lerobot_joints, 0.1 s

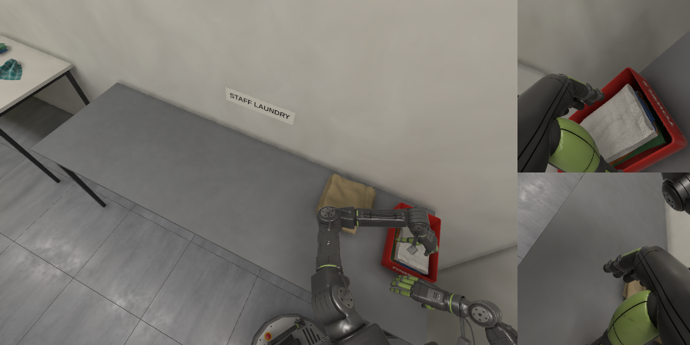R joints 99 12 -98 92 127 -54 -60, 373 116 247, 8 11 -99, -58 81 4, 96, tips 15 -12 123, 21 104 125, 4 106 125, -13 107 121, -28 103 103. L joints 59 52 -41 100 76 -79 -16, 526 249 248, 9 10 -99, -64 77 2, 96, tips 15 12 123, 21 -103 125, 4 -106 125, -13 -107 122, -27 -101 104. Torso joints 465. Base. Camera -232 263 1215, 28 48 -83, 91 -42 7
{"right_j1.pos": 98.5, "right_j2.pos": 12.0, "right_j3.pos": -97.6, "right_j4.pos": 91.8, "right_j5.pos": 127.2, "right_j6.pos": -54.1, "right_j7.pos": -60.0, "right_grip.pos": 100, "right_thumb_x.pos": 14.8, "right_thumb_y.pos": -12.4, "right_thumb_z.pos": 122.8, "right_index_x.pos": 21.2, "right_index_y.pos": 104.0, "right_index_z.pos": 124.8, "right_middle_x.pos": 3.7, "right_middle_y.pos": 106.4, "right_middle_z.pos": 125.1, "right_ring_x.pos": -12.7, "right_ring_y.pos": 106.6, "right_ring_z.pos": 121.3, "right_little_x.pos": -28.0, "right_little_y.pos": 102.9, "right_little_z.pos": 102.8, "left_j1.pos": 58.9, "left_j2.pos": 52.0, "left_j3.pos": -41.5, "left_j4.pos": 100.4, "left_j5.pos": 76.0, "left_j6.pos": -78.7, "left_j7.pos": -16.1, "left_grip.pos": 100, "left_thumb_x.pos": 14.7, "left_thumb_y.pos": 11.8, "left_thumb_z.pos": 123.1, "left_index_x.pos": 21.1, "left_index_y.pos": -102.8, "left_index_z.pos": 125.2, "left_middle_x.pos": 3.6, "left_middle_y.pos": -106.2, "left_middle_z.pos": 125.1, "left_ring_x.pos": -12.5, "left_ring_y.pos": -106.7, "left_ring_z.pos": 121.5, "left_little_x.pos": -27.5, "left_little_y.pos": -101.3, "left_little_z.pos": 103.9, "t1.pos": 464.8, "forward.pos": 0.0, "left.pos": 0.0, "turn_left.pos": 0.0}

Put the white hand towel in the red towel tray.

{"right_j1.pos": 98.4, "right_j2.pos": 11.7, "right_j3.pos": -97.6, "right_j4.pos": 91.3, "right_j5.pos": 127.3, "right_j6.pos": -54.3, "right_j7.pos": -60.2, "right_grip.pos": 100, "right_thumb_x.pos": 14.8, "right_thumb_y.pos": -12.4, "right_thumb_z.pos": 122.8, "right_index_x.pos": 21.2, "right_index_y.pos": 105.6, "right_index_z.pos": 124.6, "right_middle_x.pos": 3.8, "right_middle_y.pos": 106.6, "right_middle_z.pos": 125.1, "right_ring_x.pos": -12.7, "right_ring_y.pos": 106.6, "right_ring_z.pos": 121.2, "right_little_x.pos": -28.0, "right_little_y.pos": 103.3, "right_little_z.pos": 102.5, "left_j1.pos": 58.9, "left_j2.pos": 51.9, "left_j3.pos": -41.5, "left_j4.pos": 99.9, "left_j5.pos": 76.0, "left_j6.pos": -78.6, "left_j7.pos": -16.4, "left_grip.pos": 99, "left_thumb_x.pos": 15.2, "left_thumb_y.pos": 11.8, "left_thumb_z.pos": 123.2, "left_index_x.pos": 21.2, "left_index_y.pos": -105.3, "left_index_z.pos": 124.3, "left_middle_x.pos": 3.6, "left_middle_y.pos": -106.5, "left_middle_z.pos": 125.1, "left_ring_x.pos": -12.5, "left_ring_y.pos": -106.7, "left_ring_z.pos": 121.6, "left_little_x.pos": -28.2, "left_little_y.pos": -104.4, "left_little_z.pos": 102.0, "t1.pos": 464.8, "forward.pos": -44.2, "left.pos": -32.9, "turn_left.pos": 0.0}
